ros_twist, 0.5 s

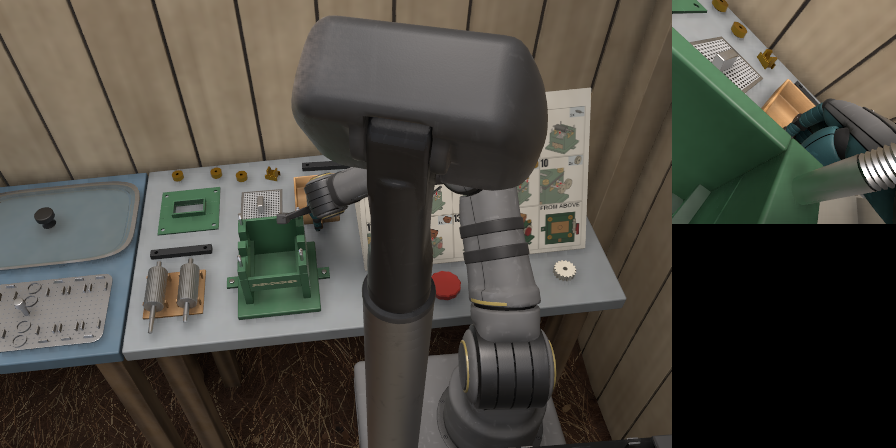R 522 235 25, 5 6 -100, 100 1 5, 23, tips 12 21 105, 17 56 105, 3 57 105. Base. Camera -322 201 956, 66 0 -75, -6 -100 -5

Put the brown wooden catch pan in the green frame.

twist: {linear: {x: 0.000, y: -0.001, z: 0.017}, angular: {x: 0.00, y: 0.00, z: 0.00}}
gripper: {position: 0.008}
thumb: {thumb_x: 0.000, thumb_y: 0.000, thumb_z: 0.000}
index: {index_x: 0.000, index_y: 0.000, index_z: 0.000}
middle: {middle_x: 0.000, middle_y: 0.000, middle_z: 0.000}
cmd_vel: {linear: {x: 0.000, y: 0.000}, angular: {z: 0.000}}
